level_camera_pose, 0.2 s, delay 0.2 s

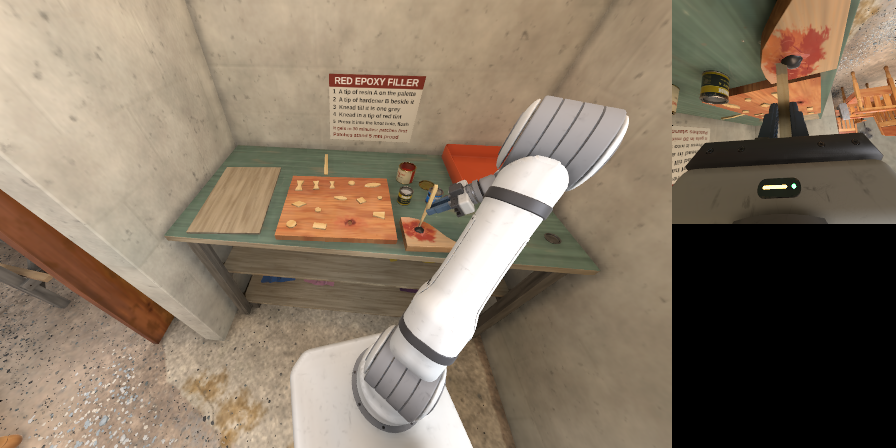R 315 509 545, -70 68 22, -30 -1 -95, 16. Base. Camera 627, 0 73 68, 100 0 0
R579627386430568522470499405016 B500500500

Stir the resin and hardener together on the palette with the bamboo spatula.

R576627377430569521470499405007
